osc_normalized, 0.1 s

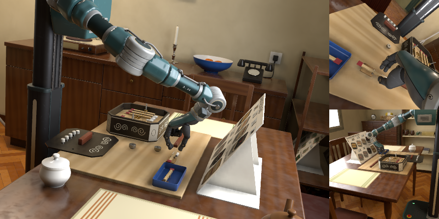R 501 -96 818, 0 0 -100, -100 0 0, 20, tips 15 30 125, 24 64 125, 7 64 126, -10 41 66, -21 39 59. Base. Camera 747 -1340 1321, -23 93 -28, 95 27 13

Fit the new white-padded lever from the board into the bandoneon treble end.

[-0.005, 0.026, -0.031, -0.004, -0.009, 0.001, 0.59, 0.000, 0.000, 0.000, 0.000, 0.000, 0.000, 0.000, 0.000, 0.000, 0.000, 0.000, 0.000, 0.000, 0.000, 0.000, 0.000, 0.000, 0.000]
